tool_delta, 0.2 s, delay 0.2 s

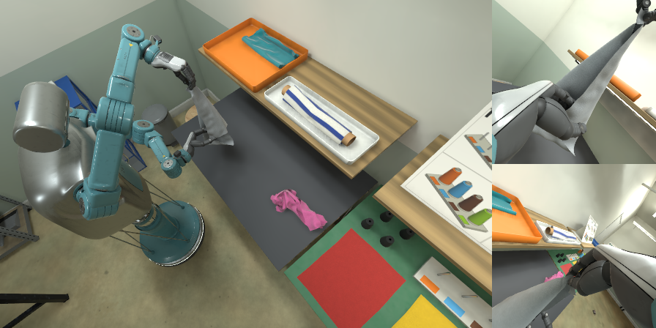R -278 555 668, 25 96 -12, 87 -28 -41, 0, tips 14 49 121, 22 54 125, 4 52 124. L -255 788 614, 96 7 27, 27 0 -96, 24, tips 15 -27 125, 21 -66 125, 4 -67 126. Base. Camera 1073, -11 86 50, 99 13 0

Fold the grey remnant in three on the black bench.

R500500500t506523486i497479489m501491495 L491501502500500500499t500500500i500500500 B500500500
